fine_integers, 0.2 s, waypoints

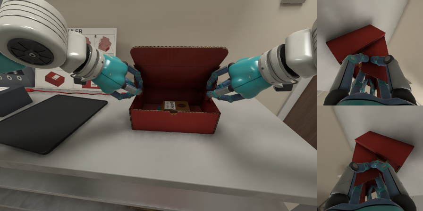R 483 -110 916, 64 42 -64, -69 69 -23, 5, tips 0 -7 122, 9 0 124, 0 12 125, -12 0 125. L 479 103 915, 64 -42 -64, 69 69 24, 6, tips 0 11 121, 13 0 121, 0 -9 124, -10 0 124. Base. Head 6 32. Camera 166 9 1056, 85 8 -52, 10 -100 0
48293,-11015,91598,-9756,20483,1480,533,0,-690,12152,943,0,12407,0,1184,12548,-1226,0,12468,47936,10342,91468,9818,20412,-1400,586,0,1053,12097,1316,0,12134,0,-873,12409,-952,0,12366,0,0,0,983,5507

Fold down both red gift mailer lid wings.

48285,-11304,91559,-10691,19983,1283,1095,0,-1090,12152,1343,0,12407,0,1484,12448,-1526,0,12368,47974,10631,91428,10697,19963,-1099,1156,0,1453,12097,1716,0,12134,0,-1173,12309,-1252,0,12266,7,2,0,988,5507
